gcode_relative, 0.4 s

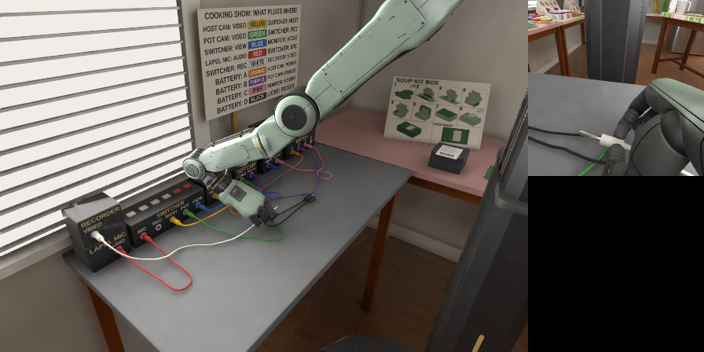R 455 8 29, -21 -49 -85, -95 29 7, 0, tips 22 44 128, 25 69 130, 8 54 76, -14 52 67. Base. Camera 24 727 635, 46 -75 -48, -85 -53 1

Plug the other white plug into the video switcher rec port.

G91 G1 X11.9 Y15.4 Z15.5 A-1.8 B-3.1 C-17.7 S0.0
